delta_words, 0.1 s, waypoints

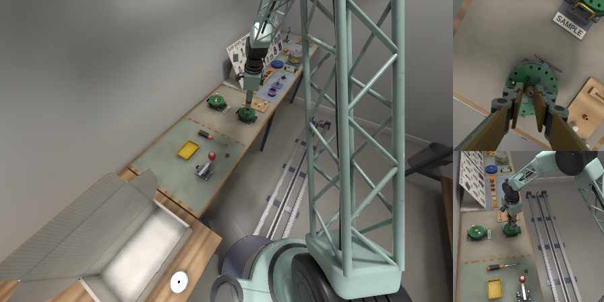R 130 640 775, 0 100 1, 14 -1 99, 21. Base. Camera 725, 0 82 58, 100 0 0

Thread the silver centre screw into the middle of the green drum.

R right 13 down 2 away 10 tipnear 1 cw 1 close 1 B500500499
